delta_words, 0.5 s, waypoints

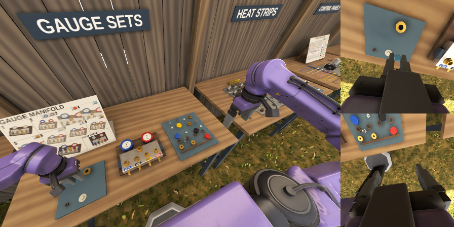R 281 370 317, 0 100 0, 92 0 40, 94. L -395 538 137, -1 100 -1, 87 1 49, 19. Base. Camera 644, 0 72 70, 100 0 0

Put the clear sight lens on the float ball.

R right 0 L right 171 up 3 away 123 tipright 1 close 4 B500500500
